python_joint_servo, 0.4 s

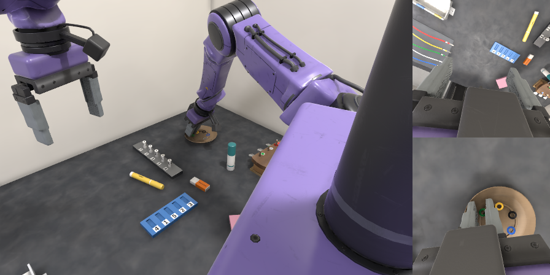R joints 120 23 -30 81 79 -29 -74, 550 -581 26, 46 -11 -88, -24 -97 0, 17. L joints 137 -10 57 61 3 -104 86, 482 -92 333, 0 0 -100, 0 -100 0, 94. Torso joints 780. Base. Camera 90 146 560, 40 -73 -55, -88 -48 0
right.servo_j([2.086, 0.408, -0.527, 1.417, 1.378, -0.502, -1.287])
right.gripper.move(0.017)
left.servo_j([2.395, -0.178, 0.990, 1.067, 0.045, -1.809, 1.507])
left.gripper.move(0.094)
torso.move(0.780)
base.move(0.000, 0.000, 0.000)

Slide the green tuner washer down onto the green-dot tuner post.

right.servo_j([2.076, 0.415, -0.519, 1.409, 1.380, -0.497, -1.295])
right.gripper.move(0.018)
